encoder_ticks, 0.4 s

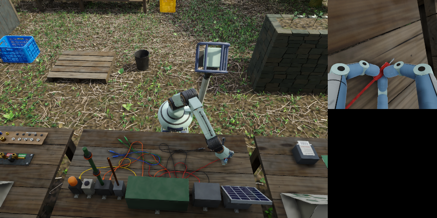R joints -26 21 79 27 61 -28, 491 349 21, -9 51 -86, 77 58 27, 10, tips 0 -14 132, 10 6 130, -11 7 132. Torso joints 25. Base. Camera 1264 -62 1359, -67 -2 -74, -3 100 0
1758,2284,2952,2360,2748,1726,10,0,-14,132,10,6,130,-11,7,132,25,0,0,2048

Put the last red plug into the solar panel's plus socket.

1754,2272,2923,2350,2783,1749,0,0,-11,130,9,6,131,-6,2,128,26,0,0,2048
